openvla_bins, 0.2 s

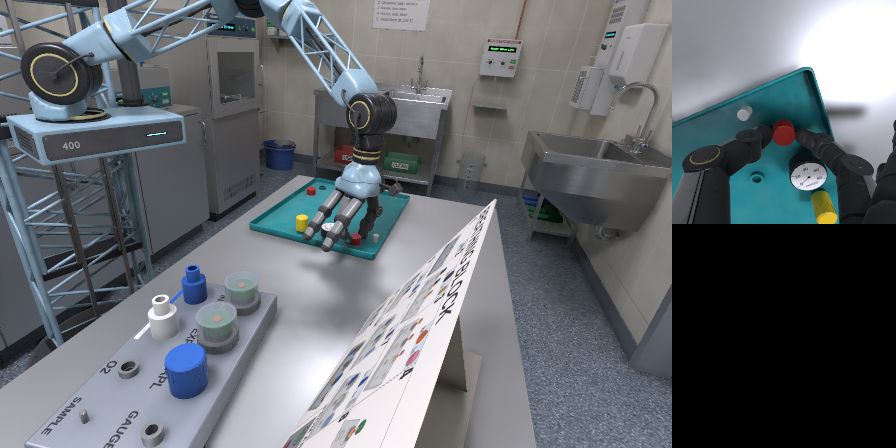R 48 21 901, -10 91 40, -72 21 -66, 27, tips 0 -26 176, 30 124 157, 0 24 178, -30 125 156. Base. Camera 439, 6 -90 -43

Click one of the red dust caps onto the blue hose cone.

128 130 129 128 128 128 17 128 130 126 128 126 130 128 123 125 128 125 130 128 128 128
